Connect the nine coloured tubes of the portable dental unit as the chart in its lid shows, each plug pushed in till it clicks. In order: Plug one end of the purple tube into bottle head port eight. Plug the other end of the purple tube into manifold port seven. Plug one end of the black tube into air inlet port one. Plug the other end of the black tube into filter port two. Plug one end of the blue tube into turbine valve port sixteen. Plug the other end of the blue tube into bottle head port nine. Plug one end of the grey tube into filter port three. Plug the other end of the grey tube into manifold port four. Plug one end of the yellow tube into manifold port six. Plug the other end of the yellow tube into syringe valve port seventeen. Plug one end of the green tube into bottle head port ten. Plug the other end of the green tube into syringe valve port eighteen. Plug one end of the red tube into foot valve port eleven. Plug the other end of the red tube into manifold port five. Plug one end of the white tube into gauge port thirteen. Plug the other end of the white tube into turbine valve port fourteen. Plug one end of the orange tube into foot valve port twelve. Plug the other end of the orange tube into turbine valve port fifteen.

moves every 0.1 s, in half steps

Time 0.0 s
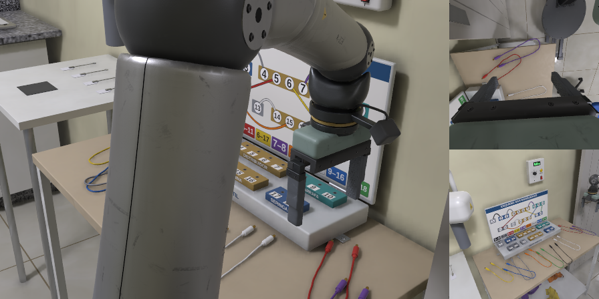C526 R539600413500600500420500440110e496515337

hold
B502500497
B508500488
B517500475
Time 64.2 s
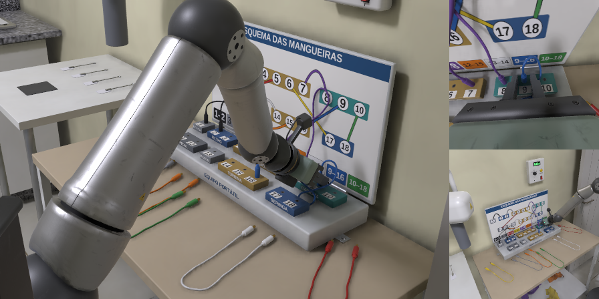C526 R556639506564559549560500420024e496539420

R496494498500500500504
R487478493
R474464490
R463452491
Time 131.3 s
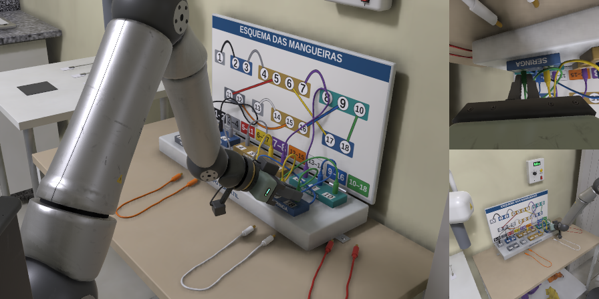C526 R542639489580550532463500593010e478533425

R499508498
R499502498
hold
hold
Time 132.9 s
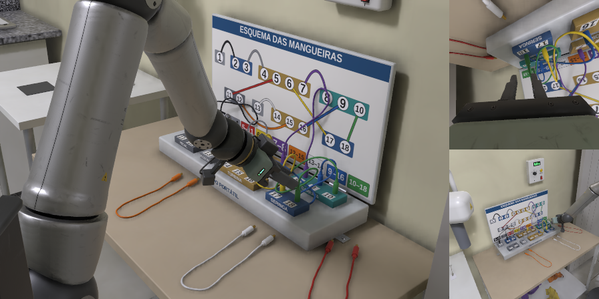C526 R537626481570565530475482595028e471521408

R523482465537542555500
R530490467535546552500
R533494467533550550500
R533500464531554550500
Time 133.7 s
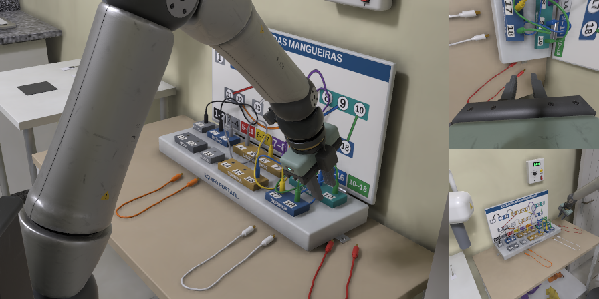C526 R550624466535590527567456559028e484520392

R538514464523570540500
R536518465523570540500
R536524465524570537500
R535530470522566536500
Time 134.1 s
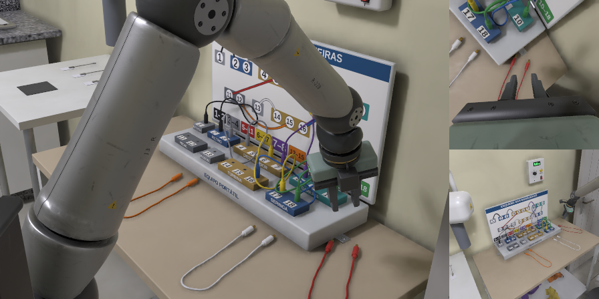C526 R560628457520593530598479499028e492523389

R529540478523558533500
R525544486521544524500
R515542496514522512500
R508532504508504501500e529516488
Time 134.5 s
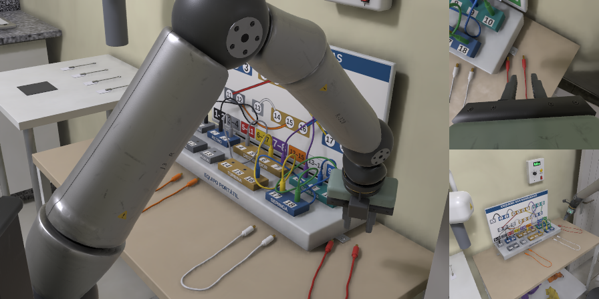C526 R565637454514591538594500466028e501528387

R502516503e515508491
Re505502496
hold
hold
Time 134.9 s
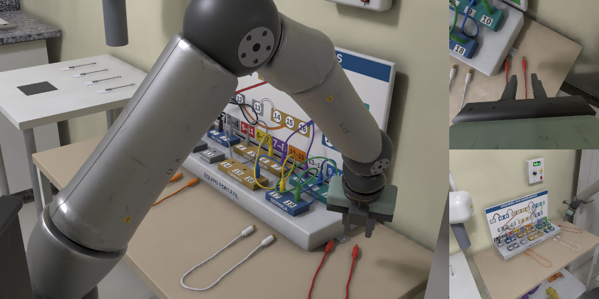C526 R565639455514591540594500466028e503529386

R505510509500500500495
R506524518
R510538525
R509548528
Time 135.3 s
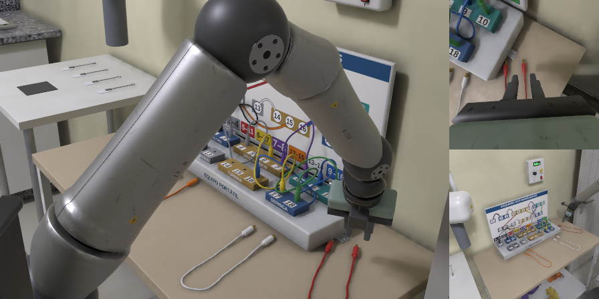C526 R567644458514591540594500466023e507532389

R511554527
R507554520
R504544512
R502530506
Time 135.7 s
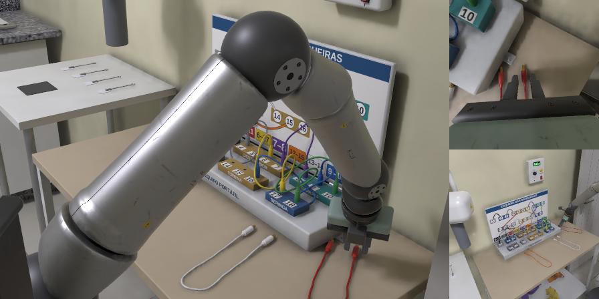C526 R568655463514591540594500466023e513539394

R500516500
hold
hold
R500500500500502500477
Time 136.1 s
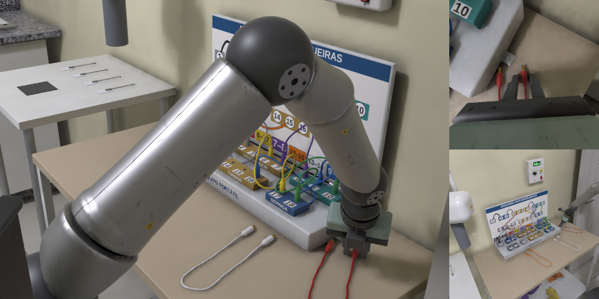C526 R568657463514591540594500466023e514540394

hold
R500500500500500500500
hold
hold
hold
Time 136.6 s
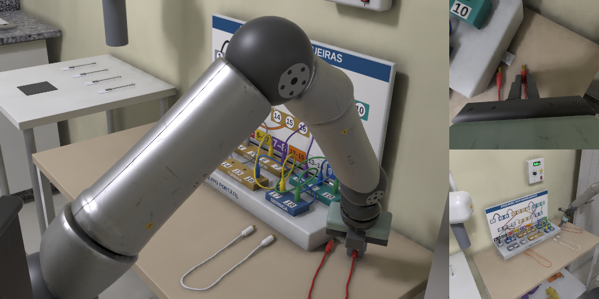C526 R568657463514591540594500466010e514540394

R500478500
R497452500
R490436497496500501500e464466492
R485428497492500503500
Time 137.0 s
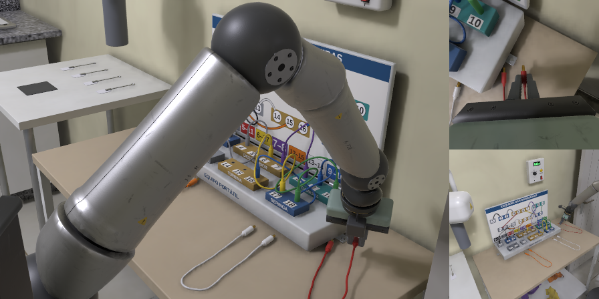C526 R567648463514591539594500465010e509535393

R471418495490498503500
R451414492485496504500
R428420492483490501500
R408434492483484498500
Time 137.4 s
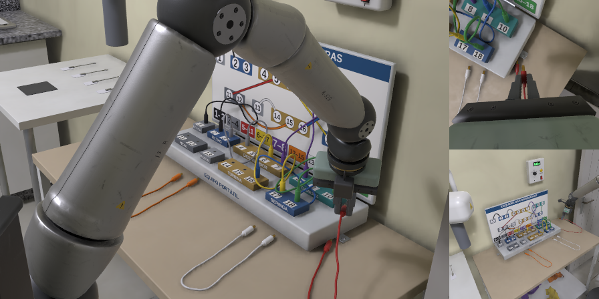C526 R557630461512595530595498469010e493525393

R395454495485478497500
R387470501485472494500
R383482512487466493500e435474484
R382490520490464493500e446482486
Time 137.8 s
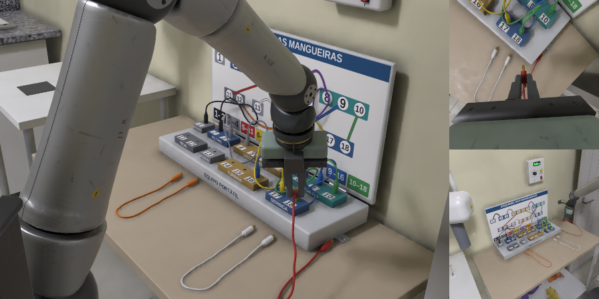C526 R532622462512597522599490490010e476517390

R388494531490466493500
R389496543490466493500
R393498552491464495500
R397500556492464493500
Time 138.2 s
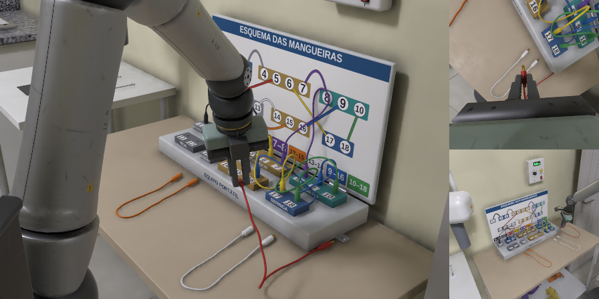C526 R508621470512598518597485518010e468515391

R398500561494466492500
R400500564495466494500
R403500567495464494500
R404498569497464492500e503514543
